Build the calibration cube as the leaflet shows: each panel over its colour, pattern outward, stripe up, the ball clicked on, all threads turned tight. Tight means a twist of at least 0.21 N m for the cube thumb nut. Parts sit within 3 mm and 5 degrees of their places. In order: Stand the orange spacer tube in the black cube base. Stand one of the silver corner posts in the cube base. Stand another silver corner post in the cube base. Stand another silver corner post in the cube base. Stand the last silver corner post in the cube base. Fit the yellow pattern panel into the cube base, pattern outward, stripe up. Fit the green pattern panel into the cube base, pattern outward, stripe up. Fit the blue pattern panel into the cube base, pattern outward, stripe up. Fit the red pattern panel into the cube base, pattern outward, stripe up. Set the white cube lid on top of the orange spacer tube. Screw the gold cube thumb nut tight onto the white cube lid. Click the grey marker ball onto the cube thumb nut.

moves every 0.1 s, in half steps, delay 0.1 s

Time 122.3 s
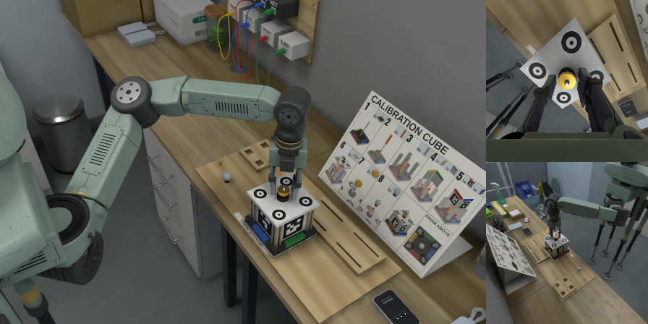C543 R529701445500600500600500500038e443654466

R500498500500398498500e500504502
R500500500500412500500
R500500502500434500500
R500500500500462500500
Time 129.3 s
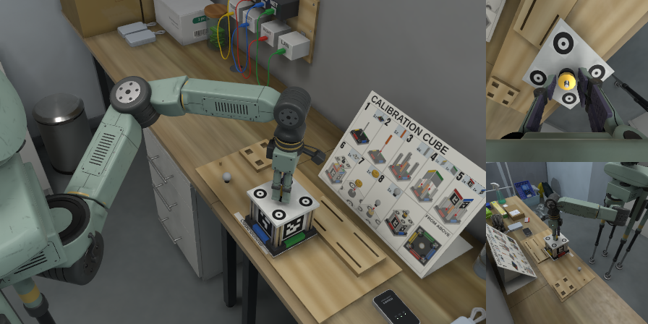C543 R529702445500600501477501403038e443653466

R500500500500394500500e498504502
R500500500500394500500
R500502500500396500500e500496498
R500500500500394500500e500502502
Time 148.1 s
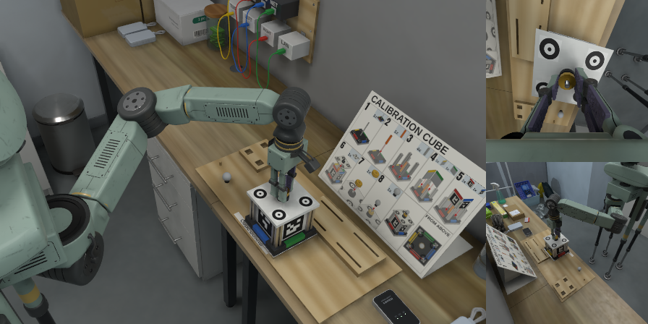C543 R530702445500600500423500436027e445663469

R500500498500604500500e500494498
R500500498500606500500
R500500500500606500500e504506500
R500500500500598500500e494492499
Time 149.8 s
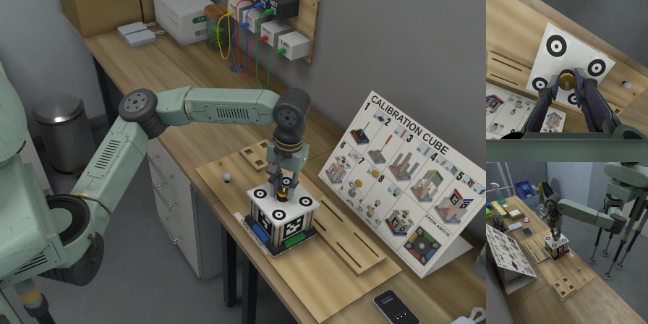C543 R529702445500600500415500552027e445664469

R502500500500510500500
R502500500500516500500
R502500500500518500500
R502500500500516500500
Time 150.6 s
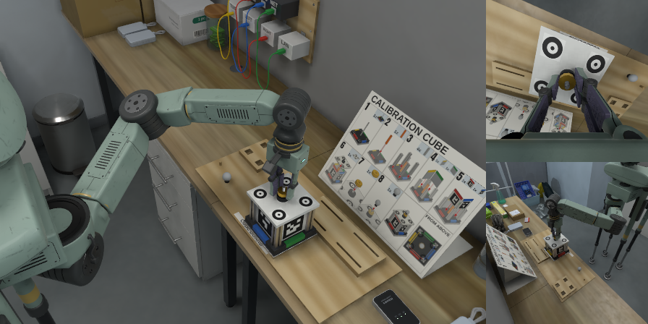C543 R529703445500600500422499562027e446664469

hold
hold
hold
hold
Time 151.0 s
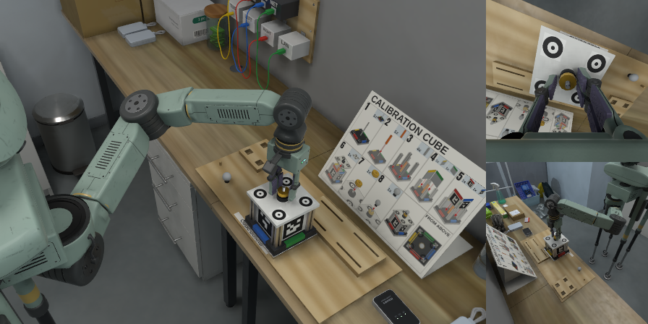C543 R530703445500600500422499563039e446665469

hold
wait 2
R500490500
R498482502
R496472501500494500500
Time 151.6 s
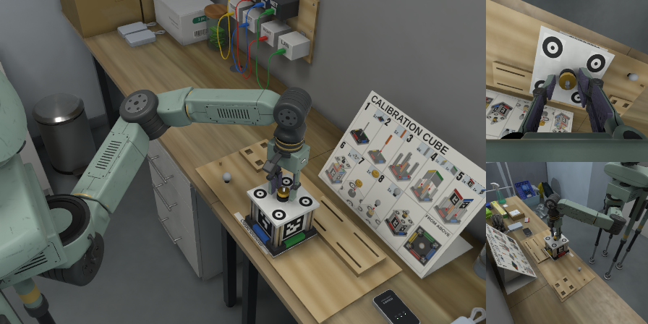C543 R530702445500600500422500563040e446664469

R493464505502488498504
R489468511505474495500
R482476518505460491500
R473490525505448489500
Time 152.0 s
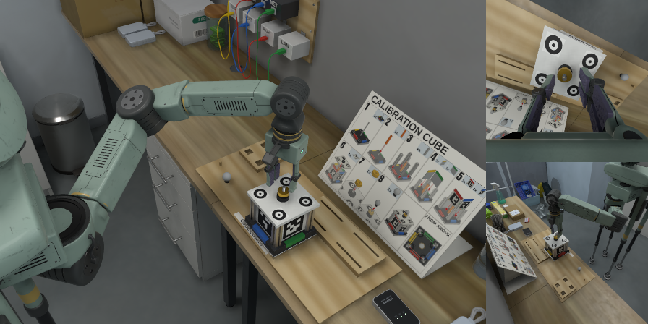C543 R528695446501600502416500555044e444660468

R468504530506438487500
R468510530506434485500
R468512530504434482500
R468516530502436480500
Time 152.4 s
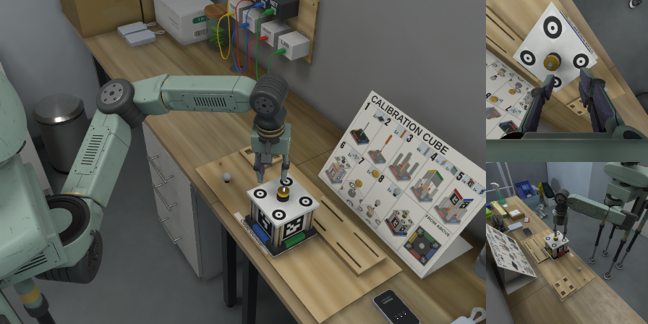C543 R521695452509599509401508513044e432657471

R466520530500436480500
R466522530501434478500
R466524530499434476500
R466524530497436475500
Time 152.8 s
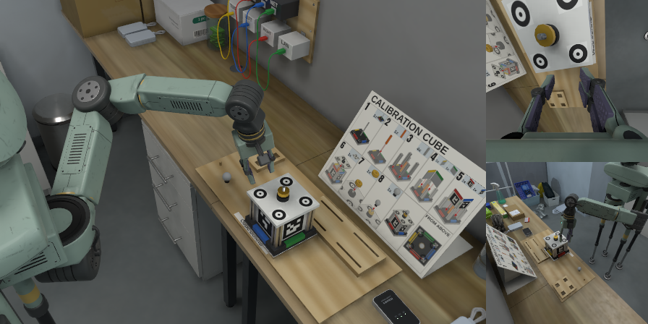C543 R514699459518597518409523465044e418656472

R468524530495438473500
R468524530493438473500
R466526530492436471500
R468524530492440469500
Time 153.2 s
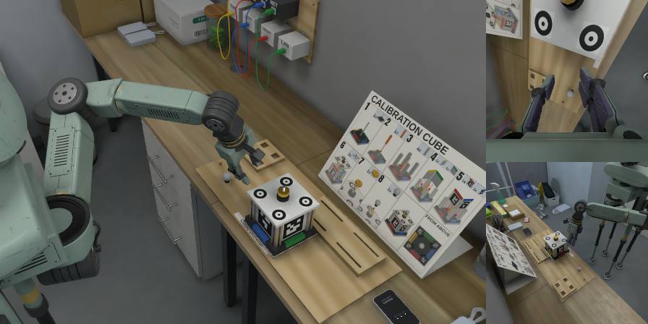C543 R507705465527593526443537427044e403658472

R466524530490440469500
R466526528488442468500e442534497
R466528530486442466500e442540495
R468532532484442464500e438550494
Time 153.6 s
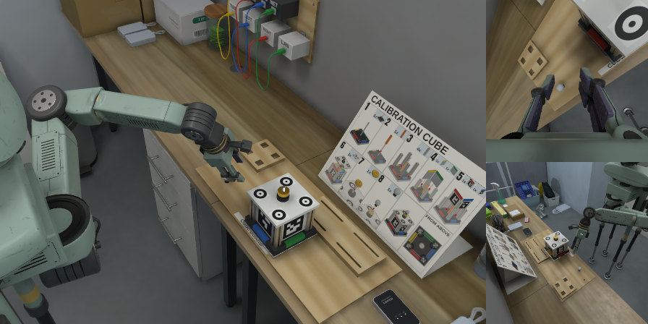C543 R499710472535587534490539409044e390664471

R466534530484442464500
R466538530484444464500
R468538528483448462500
R471536527482452464500
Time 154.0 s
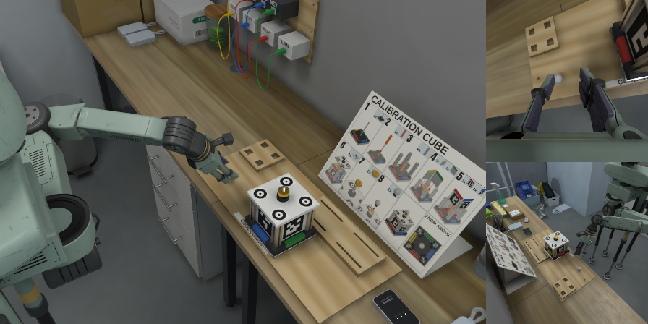C543 R492717478542581541539525411044e377675469

R475530523486460470500
R482520516491472479500
R489514509494484487500
R496506503497492494500
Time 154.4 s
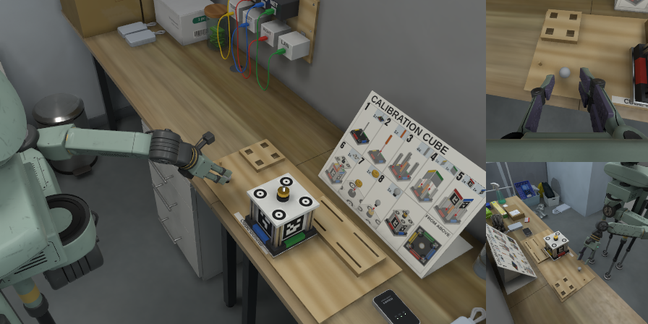C543 R486724483547575546567503426044e368689465

hold
hold
R503508504
R509516509
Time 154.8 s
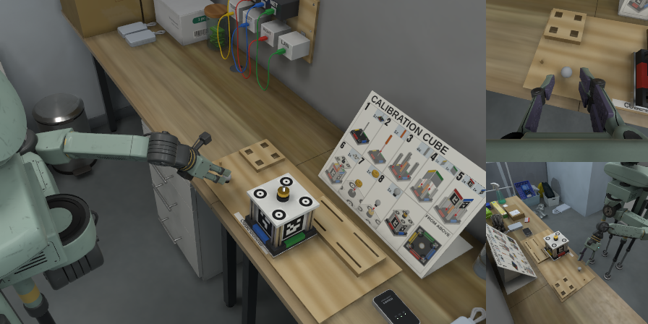C543 R486725484548574547570500429044e367691465

R514526514
R520534519
R520536521
R518530516
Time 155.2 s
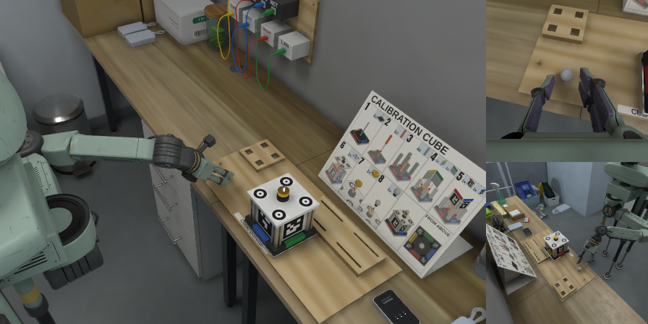C543 R489730487548574547570500428044e370694466

R511518511
R503508504500500500470
R502504502
hold
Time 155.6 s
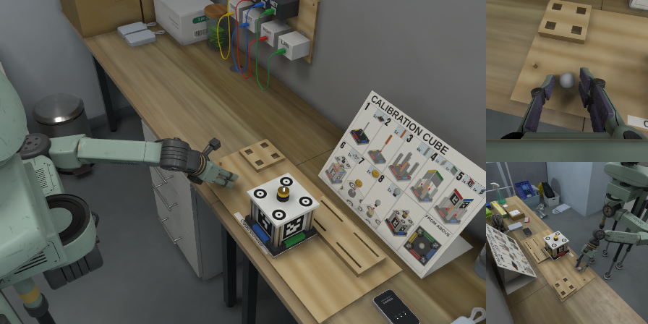C543 R491735490548574547570500428043e372696467

hold
hold
hold
hold
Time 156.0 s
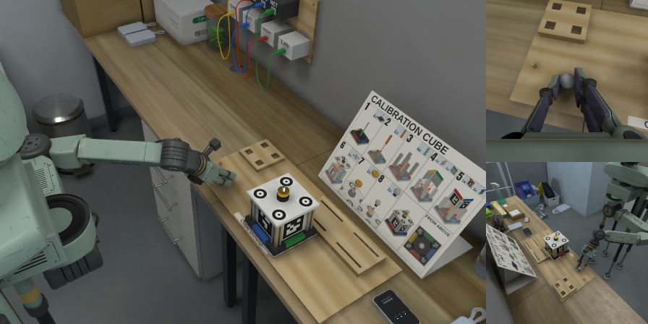C543 R491735490548574547570500428025e372696467

hold
R500496500
R502488500
R504476497500502500500
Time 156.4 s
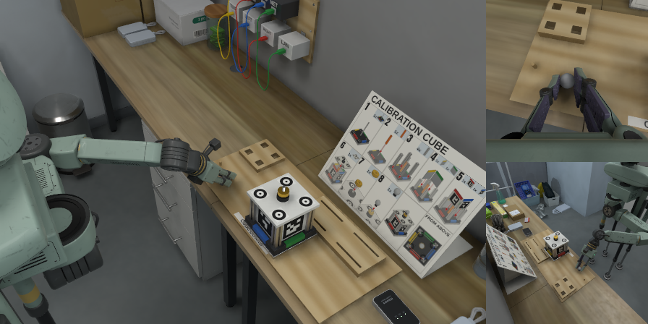C543 R491735490548574547570500428024e372696467

R509462489
R517446478500504500500
R524432467500506502500
R536422454498510502500
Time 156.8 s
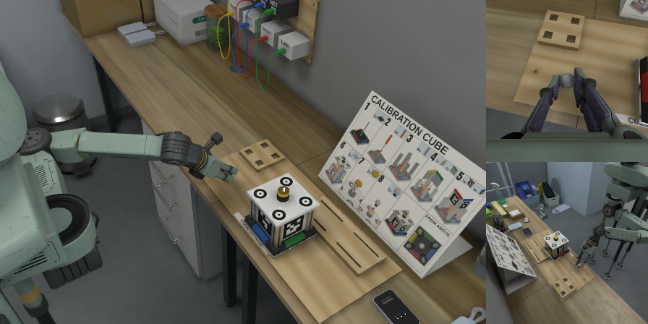C543 R494727487549574546569500427024e374692469

R543418447498512500500
R550420438500512500500
R553426432500512500500e565440514
R557432428500514500500
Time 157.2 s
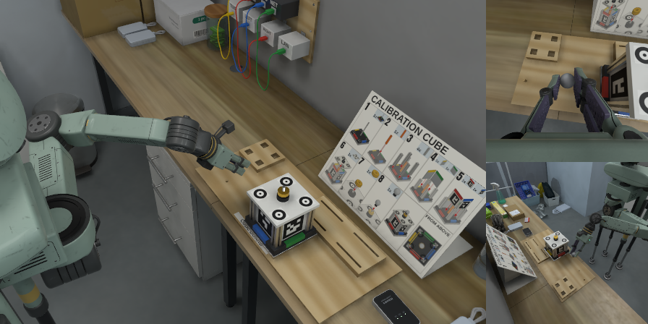C543 R503709476552575541562500422024e385680473

R559438427500516500500
R562446421500516498500
R562458419500516498500
R555474428500514498500
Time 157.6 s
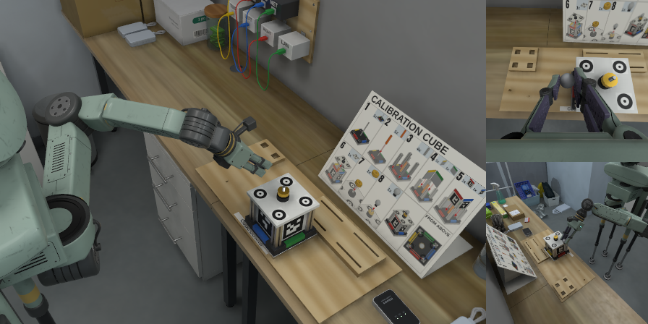C543 R516695459556575536554500416024e402669475

R548486437500512498500
R533496458500510498500
R521500474
R509500489
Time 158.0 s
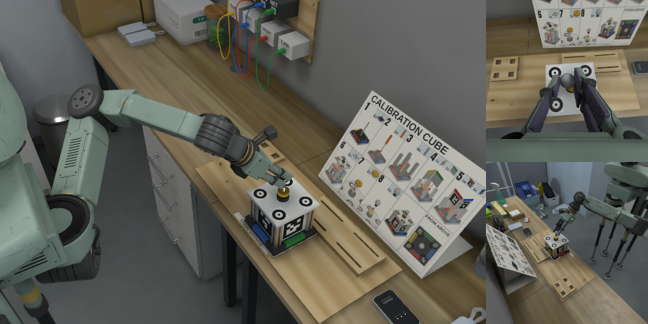C543 R526692446559574531546500411024e415664475

R503500494500502500500
R500500500
hold
hold
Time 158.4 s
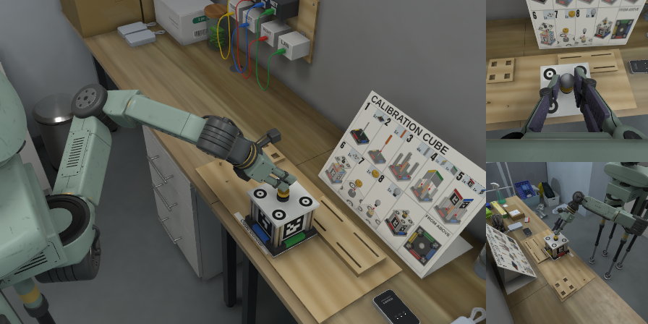C543 R528692444560574530544500410024e417664475

hold
R500502500
R500506500
R500508500
R500510500
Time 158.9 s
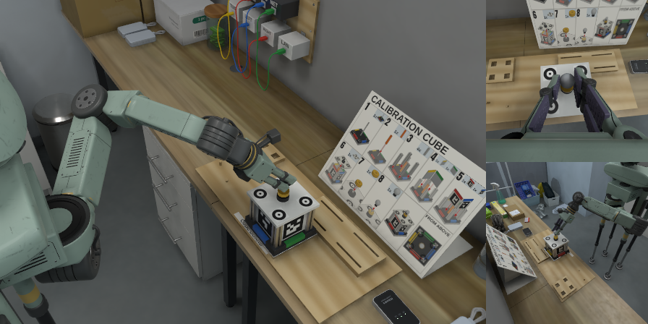C543 R528692445560574530544500410024e417664475

R500512500
R500512500
R500512502
R500512502
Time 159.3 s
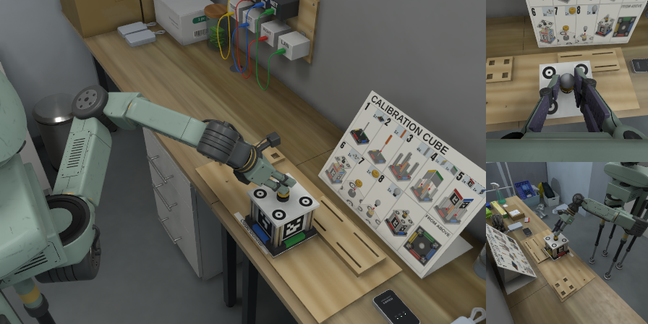C543 R528695445560574530544500410024e416665475

R500512500
R500516500
R500520500
R502522500
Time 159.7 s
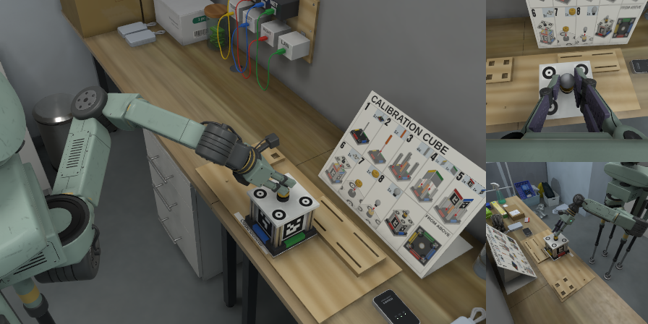C543 R528695445561573530544500410024e416666475

hold
R502522502
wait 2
R502520500
R502518500
R502514500
R502508502
R502504502
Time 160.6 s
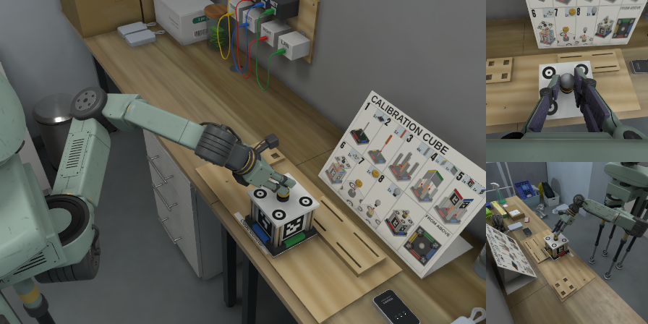C543 R528695445562573530544500410024e416666475

R502498500
R502496500
hold
hold
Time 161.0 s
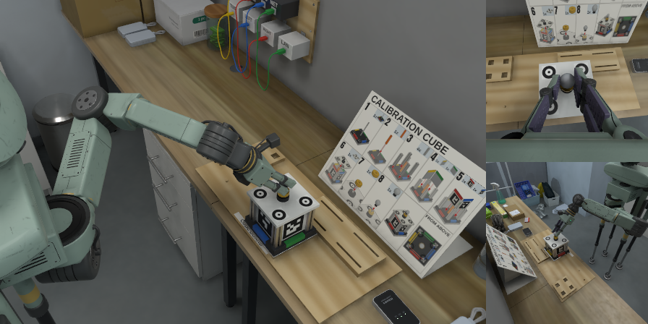C543 R528695445560574530544500410024e416666475

R500496500500500500516
hold
R500498500
R500502500
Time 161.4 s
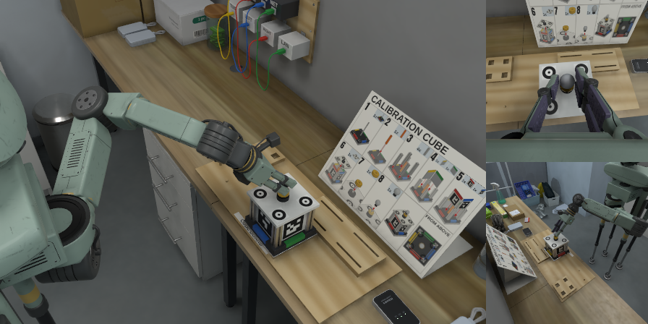C543 R528695445560574529544499410032e416665475

R498500500
R492492497
R483478492
R475466489
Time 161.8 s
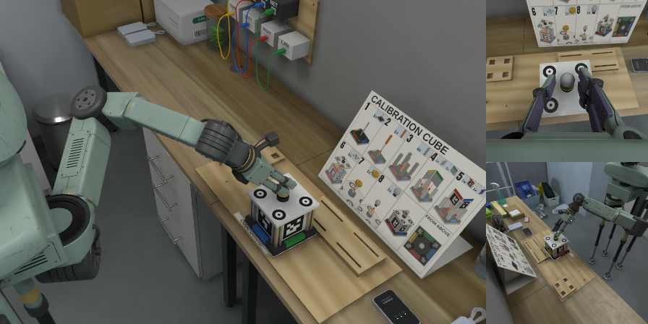C543 R526693444560574530544500410040e416665475

R468452484
R464442483
R464442481
R470450484
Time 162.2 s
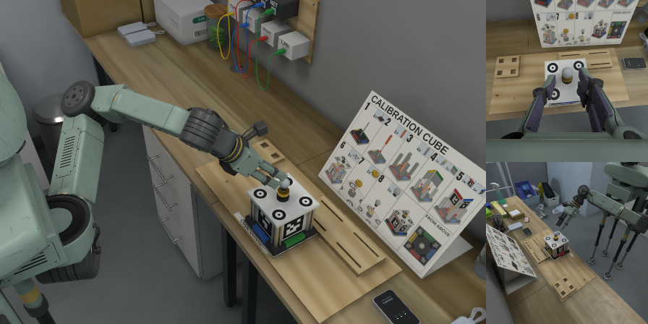C543 R519682441560574530544500410040e412661474

R479462489
R487476494
R494490497
R498496500
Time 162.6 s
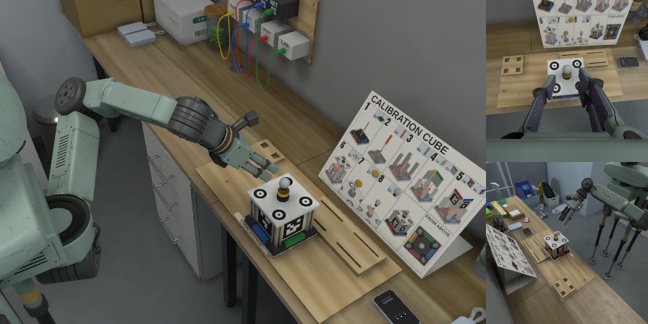C543 R515675438560574529544500410040e409657472

hold
hold
hold
hold
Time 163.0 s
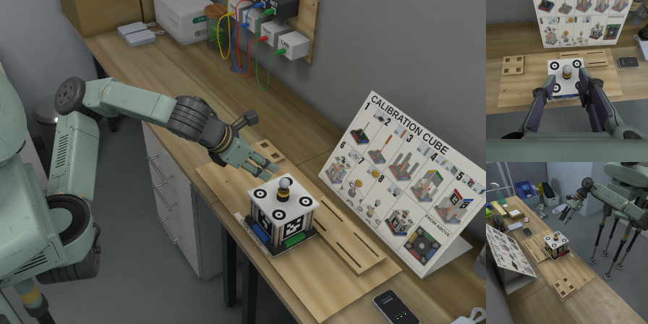C543 R515675438560574529544500410040e409657472

hold
hold
hold
hold
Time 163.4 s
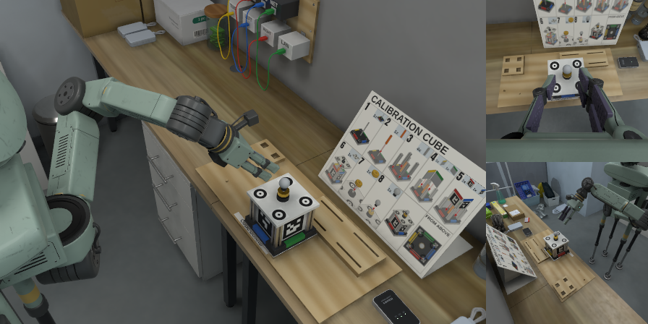C543 R515675438560574529544500410040e409657472

done
